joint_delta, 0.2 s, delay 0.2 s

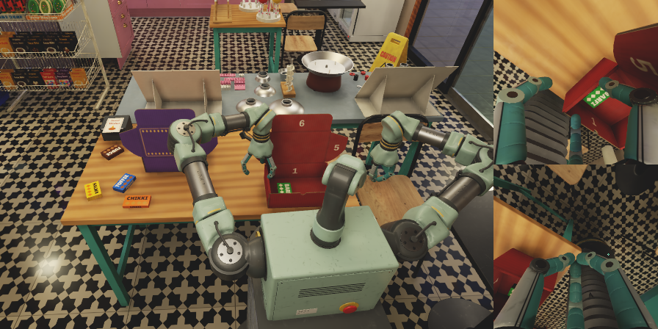R joints 121 65 -115 114 -111 107 12, 419 -355 135, -1 0 -100, -100 0 1, 4, tips 0 -10 147, 9 5 146, -8 5 147. L joints 109 21 -103 94 -103 99 19, 505 72 137, 0 0 -100, 94 -34 1, 81, tips 0 49 146, 42 -24 147, -41 -24 147. Torso joints 245. Base. Camera -390 232 985, 73 -9 -67, -11 -99 1

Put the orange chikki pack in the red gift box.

R500501499500500500499501t500500500i500500500m500500500 L533651443556498494208501t500500500i500500500m500500500 B500500500
